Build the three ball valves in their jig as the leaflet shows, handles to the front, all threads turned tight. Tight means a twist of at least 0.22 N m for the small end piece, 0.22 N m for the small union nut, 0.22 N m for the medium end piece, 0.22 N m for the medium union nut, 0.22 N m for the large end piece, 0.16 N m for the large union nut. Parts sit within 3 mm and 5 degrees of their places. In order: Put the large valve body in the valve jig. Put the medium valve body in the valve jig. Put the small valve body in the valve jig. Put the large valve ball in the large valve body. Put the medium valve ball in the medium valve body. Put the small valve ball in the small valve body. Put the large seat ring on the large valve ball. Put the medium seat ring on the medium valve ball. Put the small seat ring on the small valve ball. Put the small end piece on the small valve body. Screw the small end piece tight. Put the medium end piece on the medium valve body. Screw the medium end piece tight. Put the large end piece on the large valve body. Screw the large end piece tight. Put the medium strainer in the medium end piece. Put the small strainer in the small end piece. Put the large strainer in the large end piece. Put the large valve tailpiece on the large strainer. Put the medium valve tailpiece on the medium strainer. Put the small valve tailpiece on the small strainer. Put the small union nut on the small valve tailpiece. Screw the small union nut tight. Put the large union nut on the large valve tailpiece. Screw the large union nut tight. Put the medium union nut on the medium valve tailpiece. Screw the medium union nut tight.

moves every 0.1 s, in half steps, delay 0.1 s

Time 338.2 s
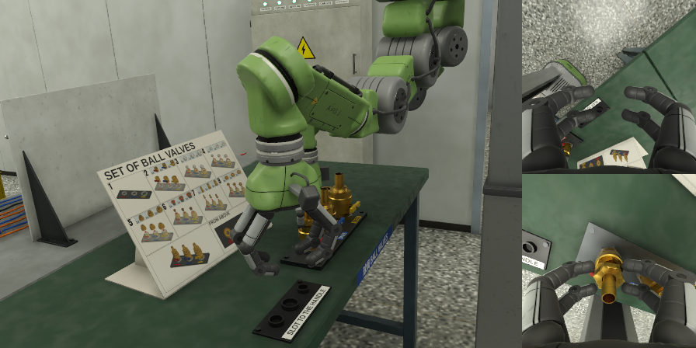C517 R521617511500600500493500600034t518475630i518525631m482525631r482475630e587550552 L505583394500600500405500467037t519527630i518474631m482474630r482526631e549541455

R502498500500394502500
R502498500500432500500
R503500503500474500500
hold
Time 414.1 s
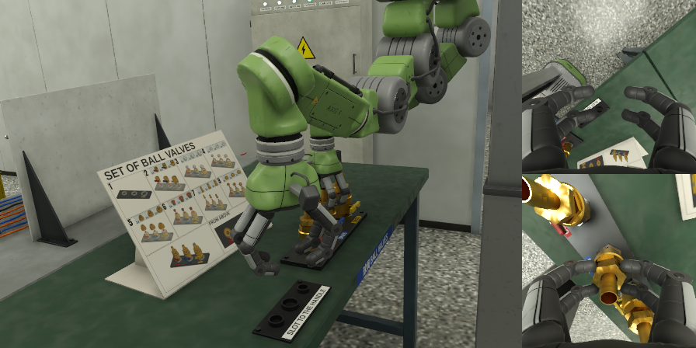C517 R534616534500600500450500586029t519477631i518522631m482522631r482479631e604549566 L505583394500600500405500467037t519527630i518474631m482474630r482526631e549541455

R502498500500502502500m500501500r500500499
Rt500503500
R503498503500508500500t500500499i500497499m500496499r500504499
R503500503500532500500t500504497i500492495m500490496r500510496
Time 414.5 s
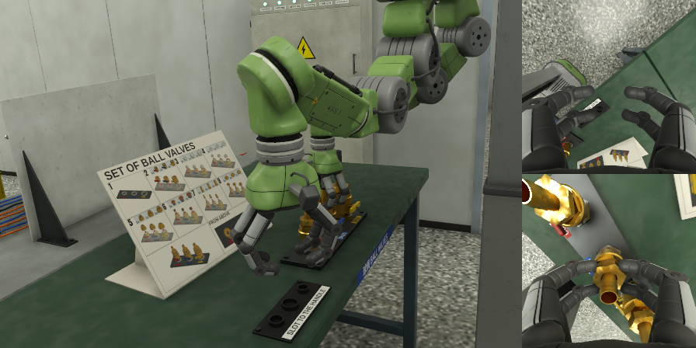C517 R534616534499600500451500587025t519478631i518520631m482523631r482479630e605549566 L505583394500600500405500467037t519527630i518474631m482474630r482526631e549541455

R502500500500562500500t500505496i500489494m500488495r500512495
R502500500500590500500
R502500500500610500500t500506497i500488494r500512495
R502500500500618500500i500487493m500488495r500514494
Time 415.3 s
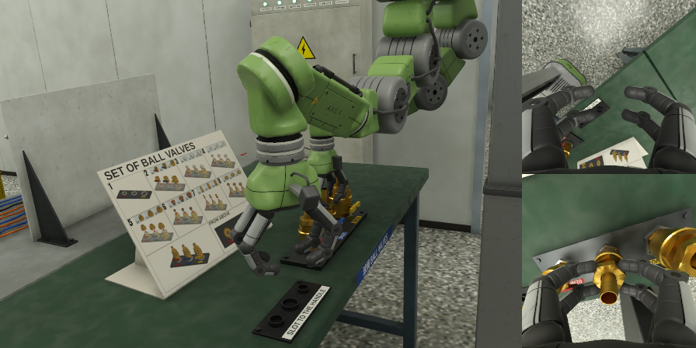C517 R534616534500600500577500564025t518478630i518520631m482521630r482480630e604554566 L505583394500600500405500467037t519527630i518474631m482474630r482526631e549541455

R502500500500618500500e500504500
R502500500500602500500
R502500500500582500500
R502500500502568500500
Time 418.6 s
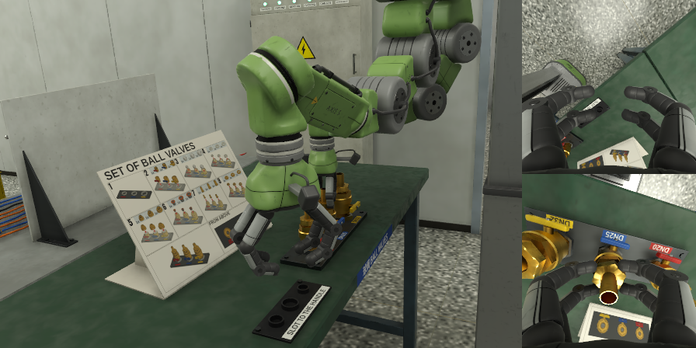C517 R534616534500600500477500403025t518478631i518519631m482521630r482480631e604560566 L505583394500600500405500467037t519527630i518474631m482474630r482526631e549541455

R502494500500512500500
R502494500500514500500
R502494500500516502500
R502498500500496500500
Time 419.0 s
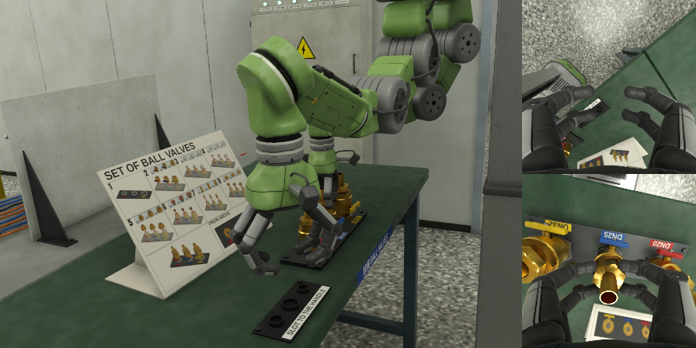C517 R534616534500600500470501405025t518478631i518519631m482521631r482480631e604560565 L505583394500600500405500467037t519527630i518474631m482474630r482526631e549541455

hold
hold
Ri499485491m499487494r499515493
Ri499485491m499487494r499515493
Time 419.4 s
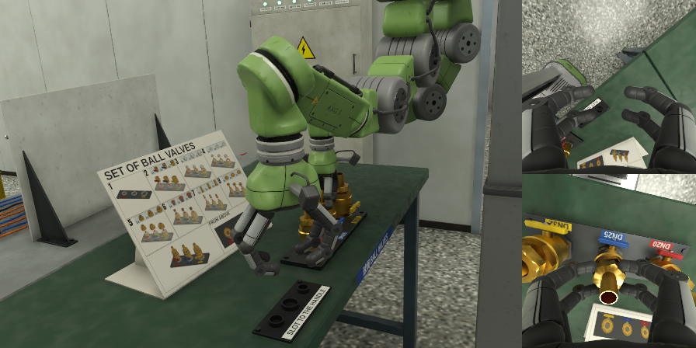C517 R534616534500600501471501404025t518478631i518519631m482521631r482480631e604560565 L505583394500600500405500467037t519527630i518474631m482474630r482526631e549541455

Rt500505497i499491495m499492497r499509496
R504494501t500501500i500499500m500499500r500501500
R504492501498500501500t500499500i500501500m500501500r500499500
Rt500498500i500502500m500502500r500498500
R501488502t500497500i500503500m500502500r500498500
R504476501t500497500i500503500m500503500r500497500
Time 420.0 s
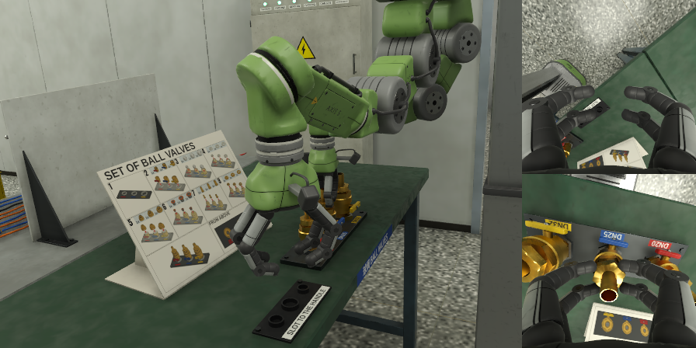C517 R534615533500600500471499404028t518477631i518520631m482522631r482479631e604560566 L505583394500600500405500467037t519527630i518474631m482474630r482526631e549541455

R504460501t500495500i500507500m500506500r500493500
R502446500t500497499r500494499
R501434502i500505499m500503499
R502420500
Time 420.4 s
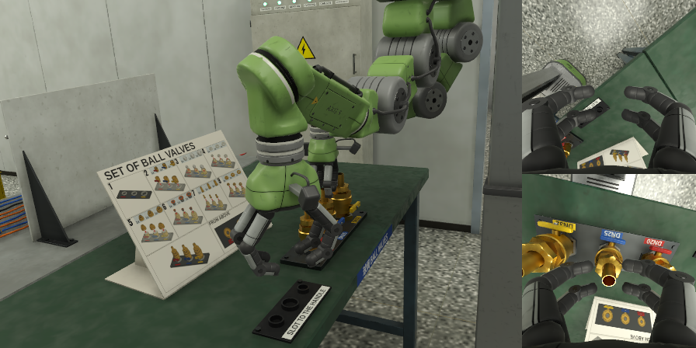C517 R534607533499600499471499404038t518472631i518526631m482527631r482474631e604558565 L505583394500600500405500467037t519527630i518474631m482474630r482526631e549541455

R502418500
R502432500t501500500
R502456500
R502480500
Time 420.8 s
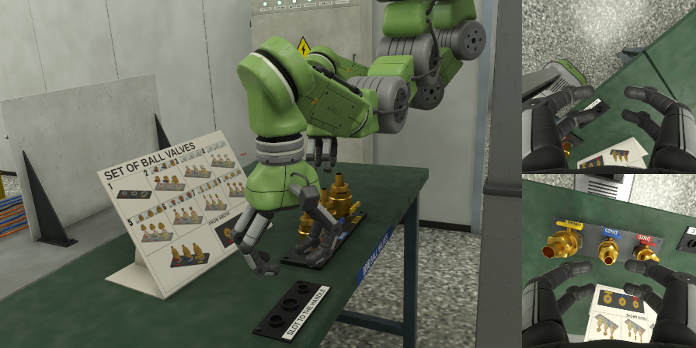C517 R534592534499600499471499404040t518472630i518528630m482528630r482472630e602552564 L505583394500600500405500467037t519527630i518474631m482474630r482526631e549541455

hold
hold
hold
hold
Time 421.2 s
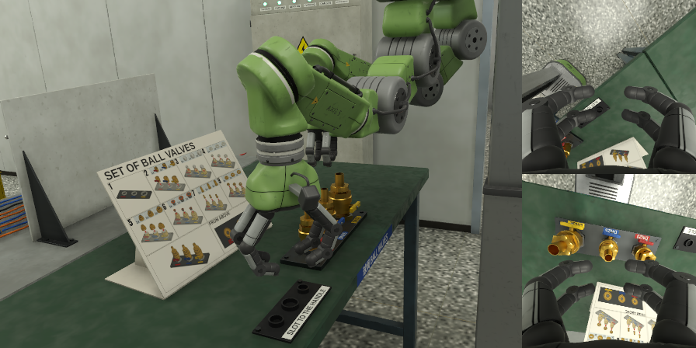C517 R534589533500600500471500404040t519472630i518528630m482528630r482472630e601551564 L505583394500600500405500467037t519527630i518474631m482474630r482526631e549541455

hold
hold
hold
hold
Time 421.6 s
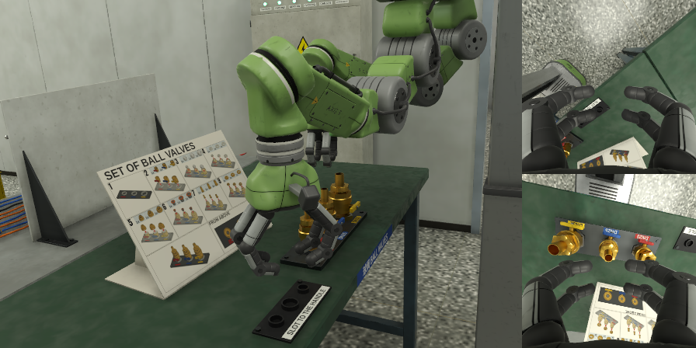C517 R534589533500600500471500404040t519472630i518528630m482528630r482472630e601551564 L505583394500600500405500467037t519527630i518474631m482474630r482526631e549541455

hold
hold
hold
hold
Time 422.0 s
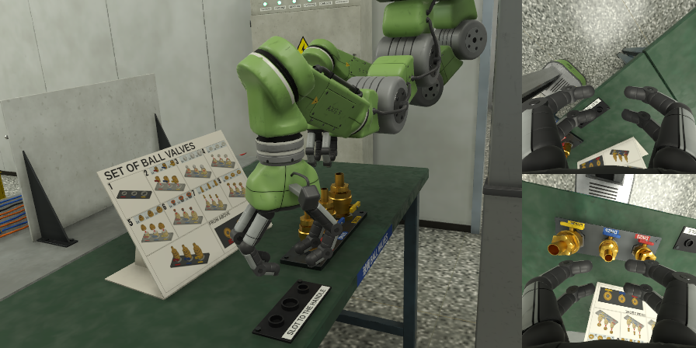C517 R534589533500600500471500404040t519472630i518528630m482528630r482472630e601551564 L505583394500600500405500467037t519527630i518474631m482474630r482526631e549541455

done
